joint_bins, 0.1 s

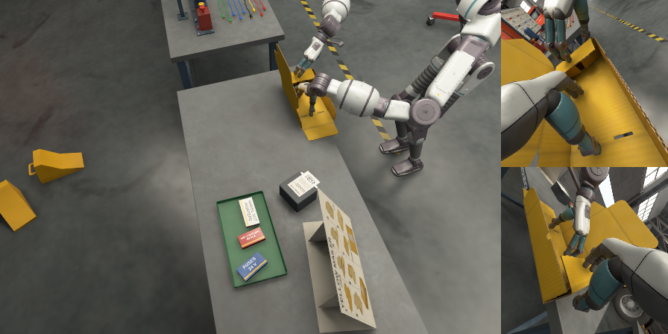R joints 75 52 -70 115 23 -45 26, 735 -121 886, 45 -7 -89, 65 70 28, 74, tips 21 11 153, 30 105 154, 6 105 155. L joints 72 30 -52 84 74 -65 -46, 780 57 820, 13 1 -99, -18 98 -2, 119, tips 22 12 151, 29 -130 153, 6 -130 154. Torso joints 469. Base. Camera 1248 1320 2149, -7 -58 -81, -97 22 -8

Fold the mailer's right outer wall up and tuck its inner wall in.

134 126 124 126 138 125 119 137 128 128 128 128 128 128 128 128 128 128 128 128 128 128 128 128 229 128 128 128 128 128 128 128 128 128 128 128 128 128
